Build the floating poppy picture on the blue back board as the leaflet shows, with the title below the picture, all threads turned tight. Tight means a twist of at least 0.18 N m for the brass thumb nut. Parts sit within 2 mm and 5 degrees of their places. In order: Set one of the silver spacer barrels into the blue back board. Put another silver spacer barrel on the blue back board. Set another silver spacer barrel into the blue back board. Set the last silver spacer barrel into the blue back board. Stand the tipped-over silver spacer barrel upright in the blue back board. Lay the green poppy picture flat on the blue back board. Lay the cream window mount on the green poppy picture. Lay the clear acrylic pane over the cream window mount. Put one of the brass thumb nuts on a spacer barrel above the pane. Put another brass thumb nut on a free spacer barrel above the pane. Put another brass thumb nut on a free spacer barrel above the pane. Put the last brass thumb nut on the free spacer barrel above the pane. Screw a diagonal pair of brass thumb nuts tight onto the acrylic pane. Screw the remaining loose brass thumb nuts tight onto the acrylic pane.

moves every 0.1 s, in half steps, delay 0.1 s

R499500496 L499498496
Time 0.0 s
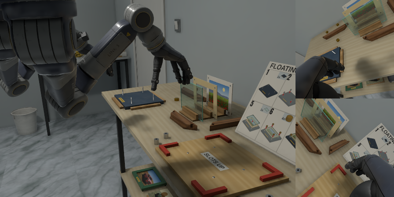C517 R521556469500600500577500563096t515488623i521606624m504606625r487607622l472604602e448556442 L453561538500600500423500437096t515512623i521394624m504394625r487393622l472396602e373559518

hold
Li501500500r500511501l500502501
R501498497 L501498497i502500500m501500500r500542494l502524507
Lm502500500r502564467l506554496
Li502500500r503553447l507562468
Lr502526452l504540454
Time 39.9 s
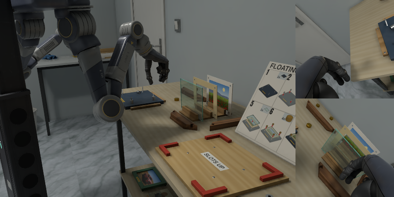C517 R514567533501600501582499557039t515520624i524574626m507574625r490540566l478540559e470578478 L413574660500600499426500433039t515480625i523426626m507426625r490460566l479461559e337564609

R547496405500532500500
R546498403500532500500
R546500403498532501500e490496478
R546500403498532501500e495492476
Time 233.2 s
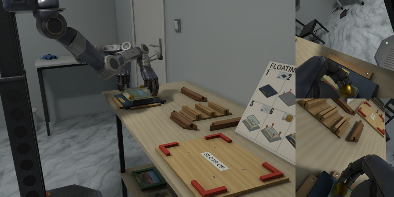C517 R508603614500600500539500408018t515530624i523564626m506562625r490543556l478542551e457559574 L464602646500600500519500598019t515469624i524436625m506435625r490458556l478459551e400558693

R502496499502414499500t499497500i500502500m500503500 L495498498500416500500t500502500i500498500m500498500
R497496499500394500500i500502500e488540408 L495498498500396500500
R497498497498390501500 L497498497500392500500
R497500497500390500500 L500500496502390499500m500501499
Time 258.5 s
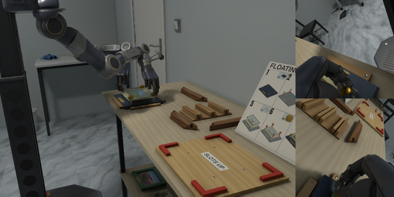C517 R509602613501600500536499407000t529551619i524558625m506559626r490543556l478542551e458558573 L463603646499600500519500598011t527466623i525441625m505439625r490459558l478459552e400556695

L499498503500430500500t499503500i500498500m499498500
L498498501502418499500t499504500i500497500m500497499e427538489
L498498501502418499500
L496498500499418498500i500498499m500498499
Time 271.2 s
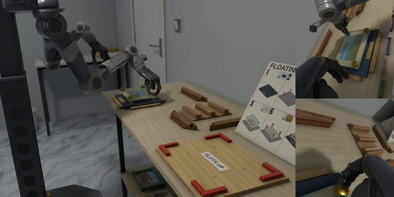C517 R507603614500600501586500449016t508533623i525562625m507565625r490540562l479540555e438575566 L432570664500600499410500543052t515487625i523420625m506419625r490460566l479460559e351566689

R497498497498566501500t514527489i496486495m498482492r500500497l500500498
R496498495499552503500t517527489l500500498
R494498496501528502500t520527489m497480491r500501497l500500498
hold
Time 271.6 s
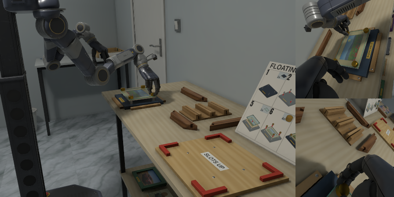C517 R508603614500600500559500419015t507533623i525560625m508566626r491540559l479540553e443569576 L432570664500600499410500543052t515487625i523420625m506419625r490460566l479460559e351566689

hold
R496498495t517528488i495484494m499482492r499501499l500501499
Rt510516495i497491497m500490496r500501500
Rt500502500i500499500m500499500r500500501l500500501
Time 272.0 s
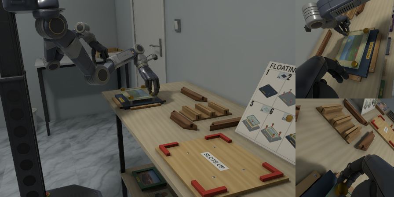C517 R507603614500600500558500418015t510533623i525563626m505564625r490541557l478541551e443568576 L432570664500600499410500543052t515487625i523420625m506419625r490460566l479460559e351566688

R497492497t499499500i501501500m501502500r500499501l500499501
R497482497t499498500i500502500m500503500r500499500
R500468494500498500500t500497499i499503499m500504499
R502454489500492500500t501492500i499505499m500507500r500500501l501500501
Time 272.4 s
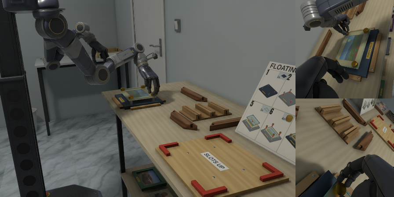C517 R507600613500600500557500418020t509531623i526566626m506567626r490540557l478540552e443568577 L432570664500600499410500543052t515487625i523420625m506419625r490460566l479460559e351566689

R508450471500486500500t504484501i499514500m500514500r500500502l500500503
R519452443500480500500t505484501i499514500m500511500r500501505l500499503e512512459
R526452423500476500500r500500504
R528454416500474500500t503495500i499503500l501498503
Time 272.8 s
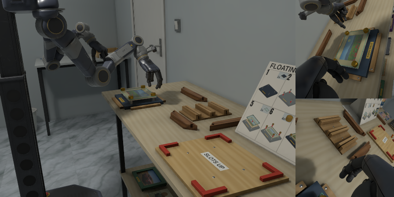C517 R510590605500600500567500425048t513516624i525579626m506580626r490541561l478540555e445569572 L432570664500600499410500543052t515487625i523420625m506419625r490460566l479460559e351566689

R528454416500472500500r500500502
R528452416500474500500i499500500r500500502l501500502
R528452416500474500500l500500502
R528454416500474500500r500500502
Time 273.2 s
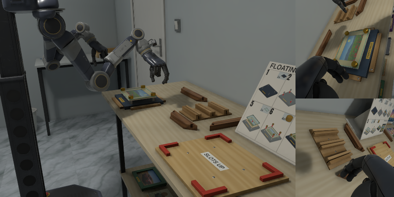C517 R516579587500600500580500440052t515513624i524580626m506581625r491541564l479538557e446572562 L432570664500600499410500543052t515487625i523420625m506419625r490460566l479460559e351566689

R526458422500476500500l500500501
R521462432500478500500r500500502l500501501
R516472453499484498500
R507486478
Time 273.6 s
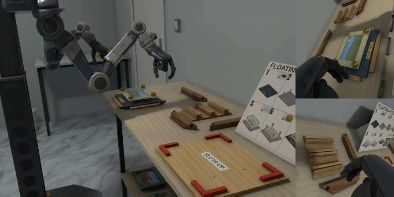C517 R522570571500600501590501456052t515513624i524580625m506581625r491541566l479539559e448572554 L432570663500600499410500543052t515487625i523420625m506419625r490460566l479460559e351566689

hold
hold
R497500499
hold
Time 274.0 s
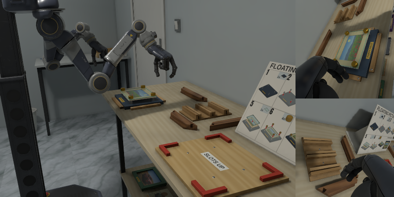C517 R522570570500600500590500457052t515513624i524580625m506581625r491541566l479539559e449572553 L432570664500600499410500543052t515487625i523420625m506419625r490460566l479460559e351566689

hold
hold
hold
hold
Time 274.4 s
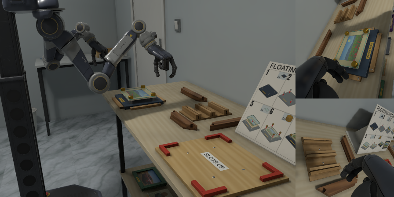C517 R522570570500600500590500457052t515513624i524580625m506581625r491541566l479539559e449572553 L432570664500600500410500543052t515487625i523420625m506419625r490460566l479460559e351566689

hold
hold
hold
hold
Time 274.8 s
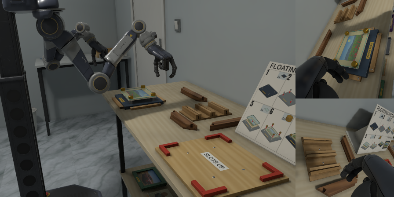C517 R522570570500600500590500457052t515513624i524580625m506581625r491541566l479539559e449572553 L432570664500600500410500543052t515487625i523420625m506419625r490460566l479460559e351566689

done
